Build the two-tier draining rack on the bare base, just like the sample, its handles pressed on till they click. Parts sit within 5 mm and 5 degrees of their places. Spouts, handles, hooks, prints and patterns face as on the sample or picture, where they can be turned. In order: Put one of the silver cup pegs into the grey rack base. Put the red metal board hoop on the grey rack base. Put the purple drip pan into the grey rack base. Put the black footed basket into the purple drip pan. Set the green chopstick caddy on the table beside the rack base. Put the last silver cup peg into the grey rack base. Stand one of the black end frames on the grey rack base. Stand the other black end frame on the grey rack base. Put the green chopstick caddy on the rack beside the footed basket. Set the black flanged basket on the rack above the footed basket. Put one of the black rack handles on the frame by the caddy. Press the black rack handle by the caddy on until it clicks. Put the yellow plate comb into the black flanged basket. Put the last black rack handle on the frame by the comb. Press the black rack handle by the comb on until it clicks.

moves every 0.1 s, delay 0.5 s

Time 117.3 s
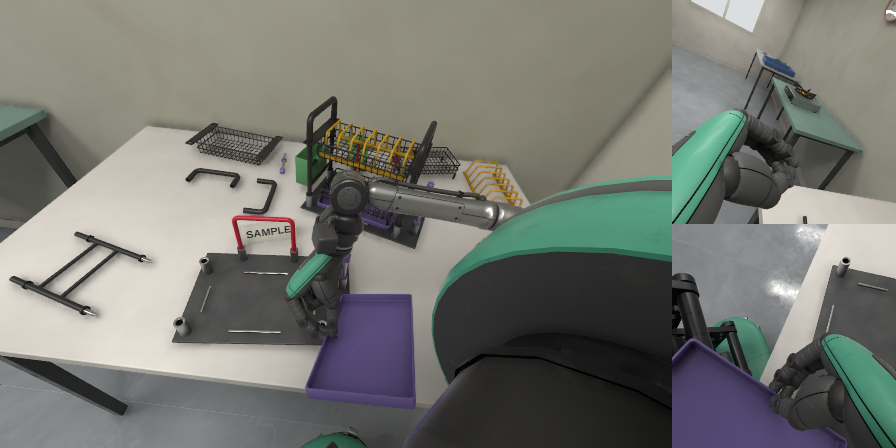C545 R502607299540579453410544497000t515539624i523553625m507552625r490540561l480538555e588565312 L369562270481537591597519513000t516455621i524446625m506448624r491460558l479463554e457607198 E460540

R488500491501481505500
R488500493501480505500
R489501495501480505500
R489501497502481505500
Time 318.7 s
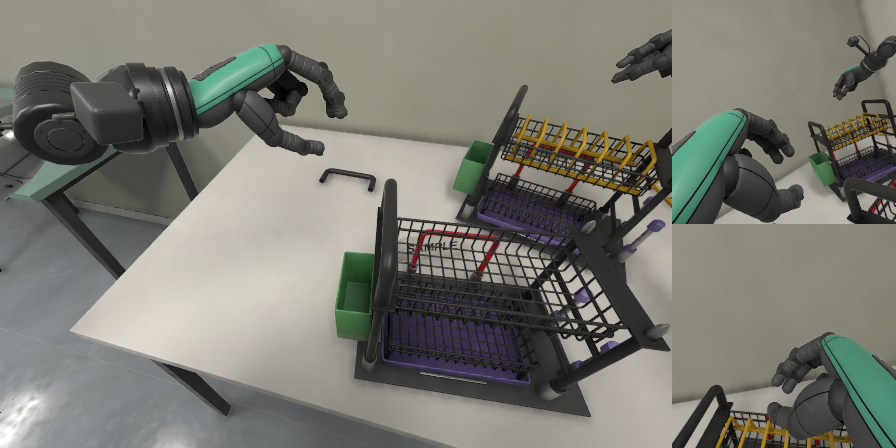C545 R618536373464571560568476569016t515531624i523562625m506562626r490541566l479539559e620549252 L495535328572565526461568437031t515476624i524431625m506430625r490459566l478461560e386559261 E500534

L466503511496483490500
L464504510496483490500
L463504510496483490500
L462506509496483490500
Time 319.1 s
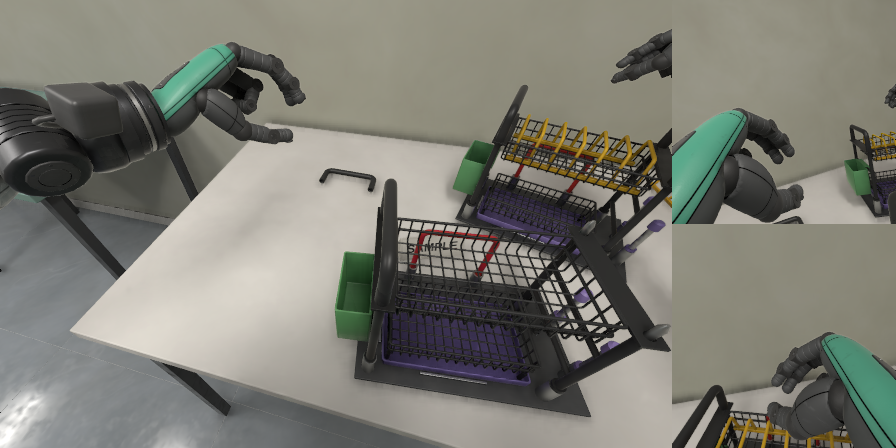C545 R618536373464571560568476569016t515531624i523562625m506562626r490541566l479539559e620549252 L483535335573556539487568428031t515476624i524431625m506430625r490459566l478461560e383563252 E500534

L461507508496484490500
L460508507496484490500
L458509506495483490500
L457511504495483489500
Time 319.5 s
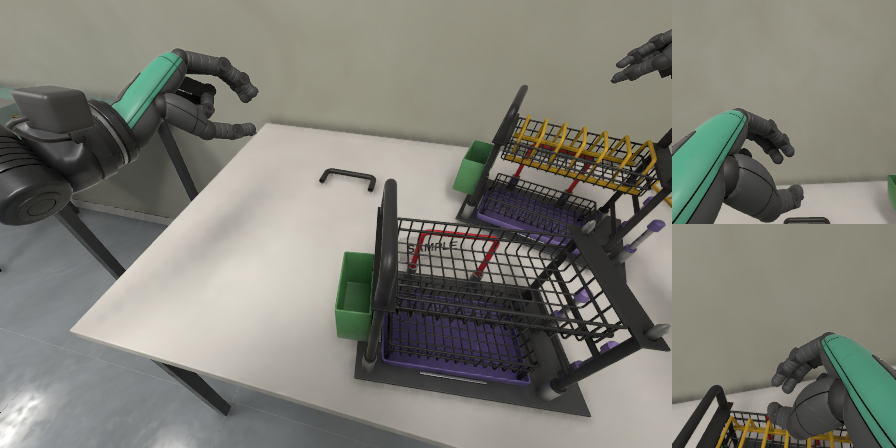C545 R618536373464571560568476569016t515531624i523562625m506562626r490541566l479539559e620549252 L468536339569549553514563424031t515476624i524431625m506430625r490459566l478461560e383569244 E500534

L457512503496483489500
L457514501496483490500
L456514500495483490500e517518484
L456515497495483490500e517516484
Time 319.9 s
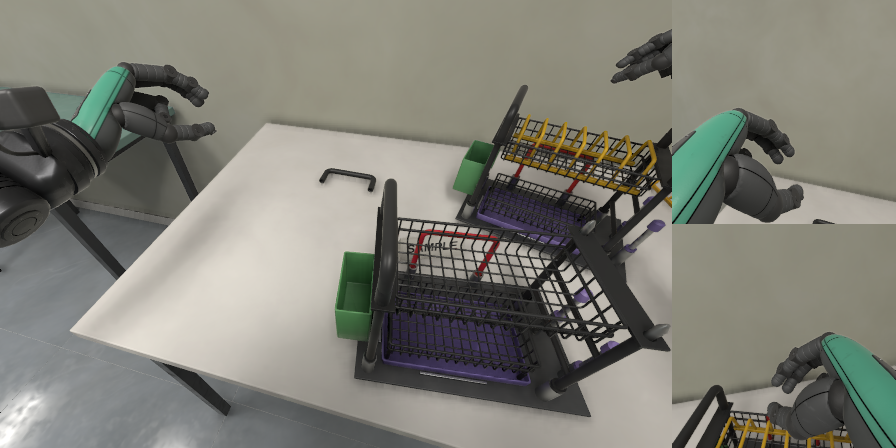C545 R618536373464571560568476569016t515531624i523562625m506562626r490541566l479539559e620549252 L454538343564543564536557426031t515476624i524431625m506430625r490459566l478461560e386576237 E500534

L457516495496483489500e518516485
L458518491496483489500
L459518488495483490500
L462517486495484491500
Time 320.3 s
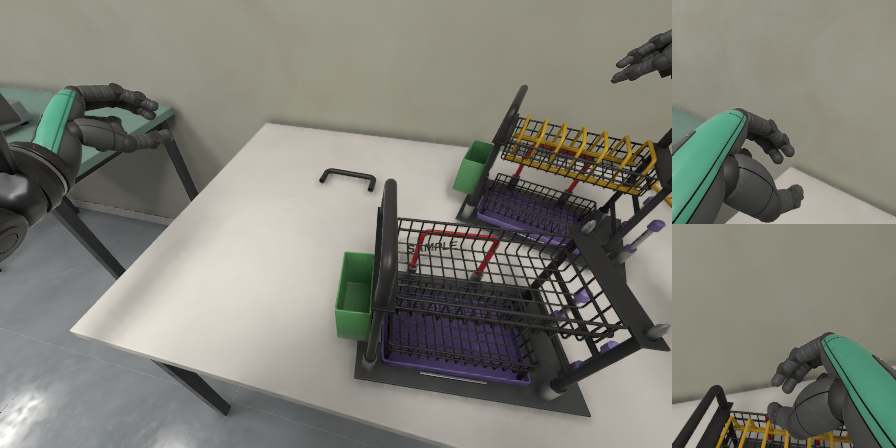C545 R618536373464571560568476569016t515531624i523562625m506562626r490541566l479539559e620549252 L433544344552538576563544436031t515476624i524431625m506430625r490459566l478461560e394586228 E500534

L466516487496486491500
L474513490497489493500
L482509493498492495500e507504495
L491504496
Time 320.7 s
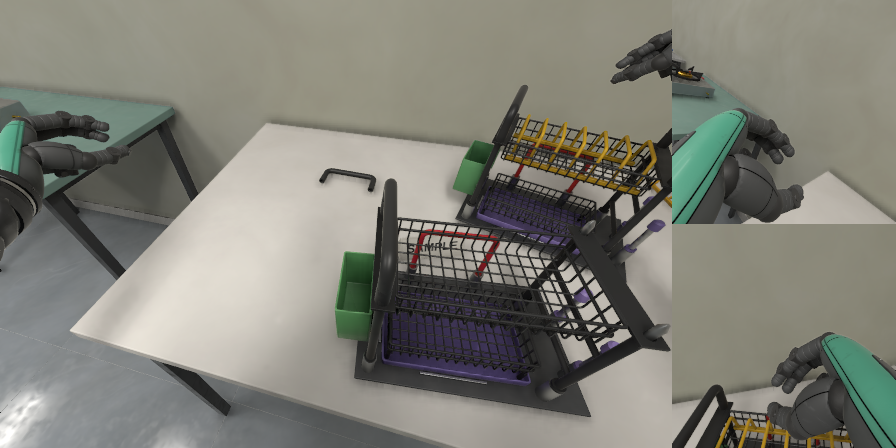C545 R618536373464571560568476569016t515531624i523562625m506562626r490541566l479539559e620549252 L415550341538536585582530450031t515476624i524431625m506430625r490459566l478461560e401592221 E500534

hold
L500500500
hold
hold
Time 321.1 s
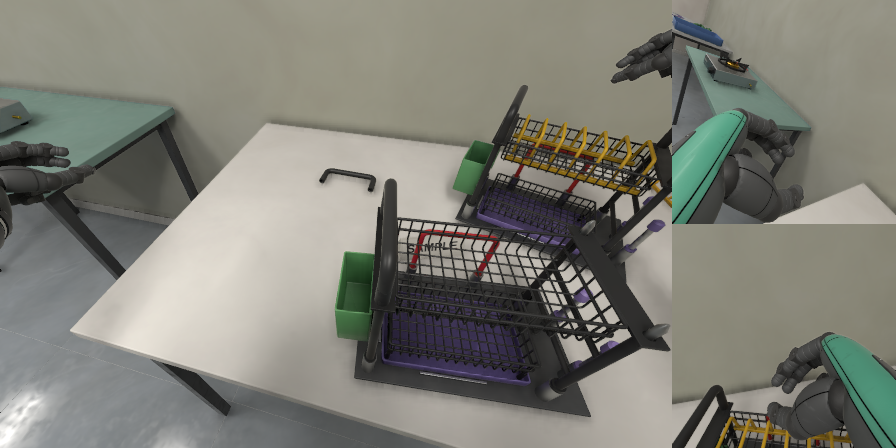C545 R618536373464571560568476569016t515531624i523562625m506562626r490541566l479539559e620549252 L404555337529537588591520462031t515476624i524431625m506430625r490459566l478461560e406595218 E500534

B500499500
B499495502
B497490503
B495484505
B493478507
B491472509
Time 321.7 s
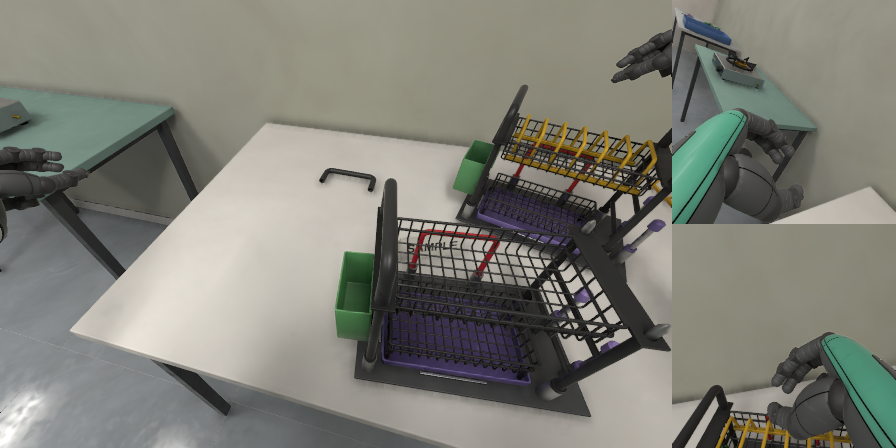C545 R618536373464571560568476569016t515531624i523562625m506562626r490541566l479539559e621549252 L403556337527537589592519464031t515476624i524431625m506430625r490459566l478461560e406596217 E500534

B490468511
B489464512
B488459514
B487455515
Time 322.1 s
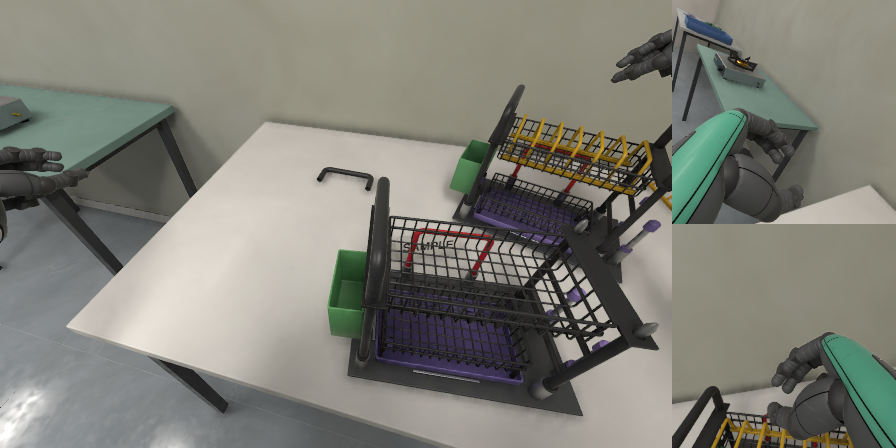C545 R618536373464571560568476569016t515531624i523562625m506562626r490541566l479539559e621549252 L403556337527537589592518464031t515476624i524431625m506430625r490459566l478461560e407596217 E500534

B486451516
B485449516
B484446517
B483444518
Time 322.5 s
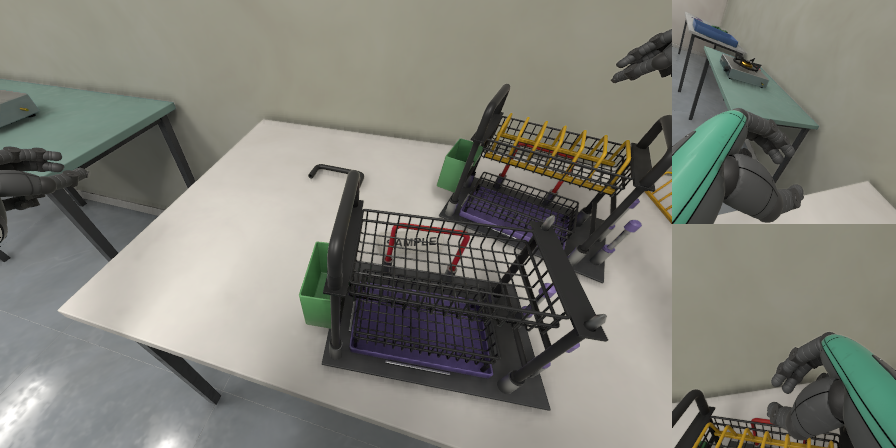C545 R618536373464571560568476569016t515531624i523562625m506562626r490541566l479539559e619549252 L403556337527537589592518464031t515476624i524431625m506430625r490459566l478461560e405596218 E500534

B483442519
B483442519
B483442519
B483443519
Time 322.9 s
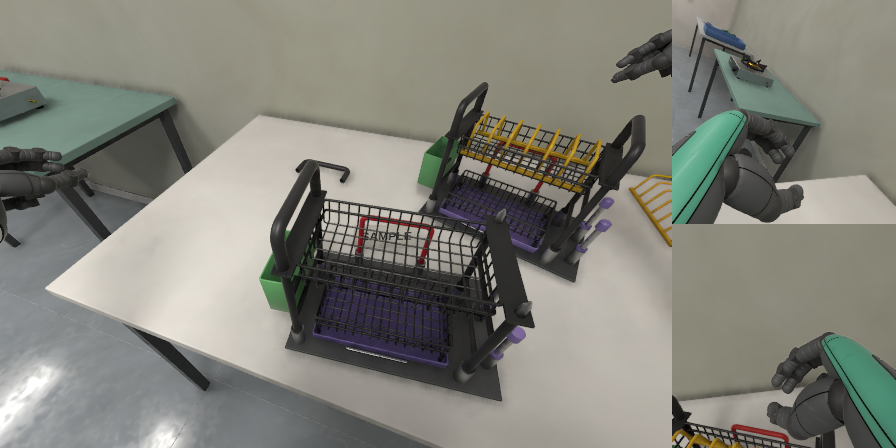C545 R618536373464571560568476569016t515531624i523562625m506562626r490541566l479539559e620549252 L403556337527537589591519464031t515476624i524431625m506430625r490459566l478461560e406596217 E500534

B483443519
B484445518
B484447517
B485450516
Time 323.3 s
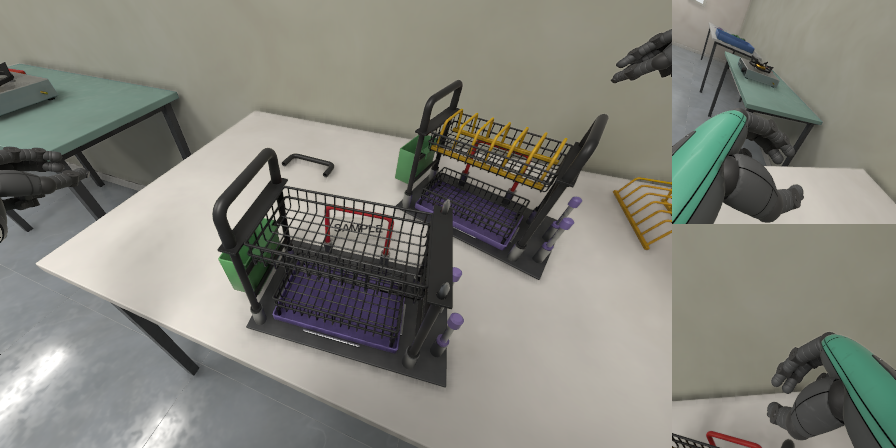C545 R618536373464571560568476569016t515531624i523562625m506562626r490541566l479539559e620549252 L403556337527537589591519464031t515476624i524431625m506430625r490459566l478461560e406596217 E500534

B486452516
B487456515
B488460513
B489465511
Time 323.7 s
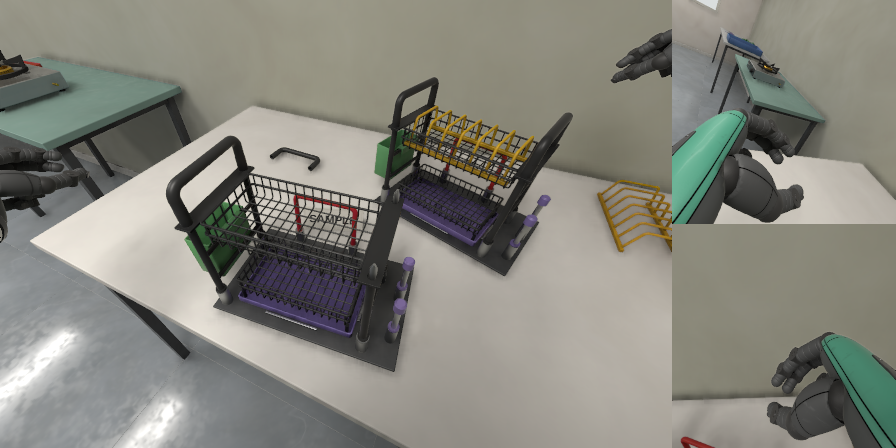C545 R618536373464571560568476569016t515531624i523562625m506562626r490541566l479539559e620549252 L403556337527537589591519464031t515476624i524431625m506430625r490459566l478461560e406596217 E500534

B491470510
B493475508
B494480506
B496485505
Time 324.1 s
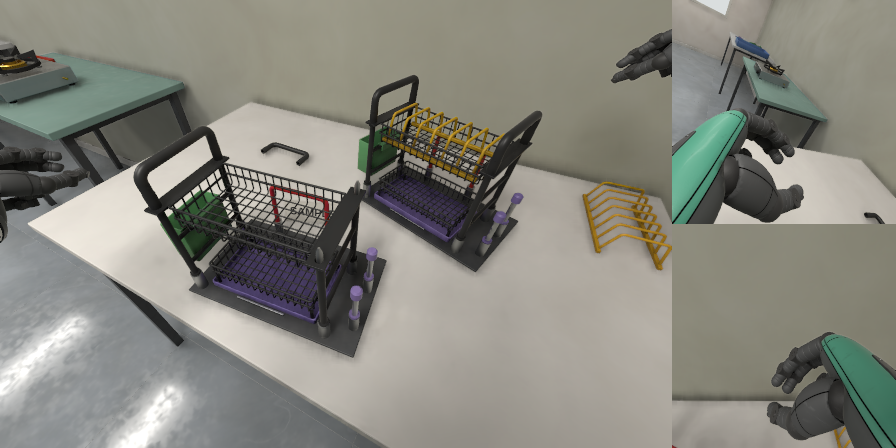C545 R618536373464571560568476569016t515531624i523562625m506562626r490541566l479539559e618549252 L403556337527537589591519464031t515476624i524431625m506430625r490459566l478461560e404596218 E500534

B497491503
hold
hold
hold
